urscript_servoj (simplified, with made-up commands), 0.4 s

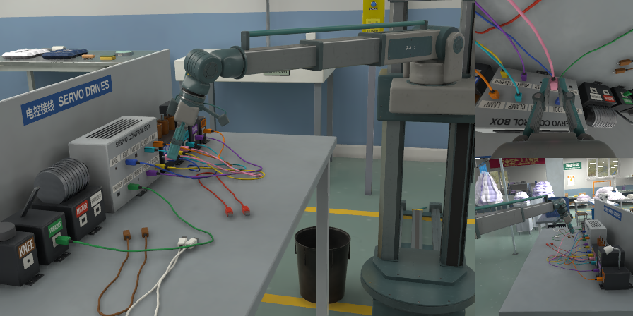R joints 36 92 230 230 -13 -74 37, 818 -625 124, 12 -35 -93, 95 32 0, 14. Torso joints 634. Base. Camera 2114 -59 537, -91 -28 -30, -28 96 -4
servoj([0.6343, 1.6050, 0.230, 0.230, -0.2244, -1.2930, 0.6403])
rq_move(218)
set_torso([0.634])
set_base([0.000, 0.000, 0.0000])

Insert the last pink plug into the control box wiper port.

servoj([0.6651, 1.5625, 0.250, 0.250, -0.3031, -1.3240, 0.9313])
rq_move(255)
